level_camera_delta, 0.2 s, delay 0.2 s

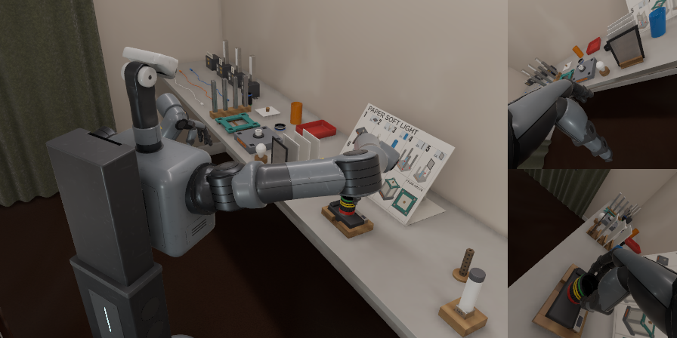R 313 796 1169, 0 100 0, -44 0 90, 43, tips 18 18 123, 26 78 124, 6 76 124, -14 43 57. L -206 731 1388, 0 100 0, -55 0 -84, 96, tips 17 13 122, 29 -106 123, 6 -107 125, -18 -107 121. Base. Camera 902, 0 51 86, 100 0 0

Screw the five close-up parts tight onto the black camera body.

R505504499500562499485t501519496i499488498m500491497r500500500 L502500501500500500500 B500500500
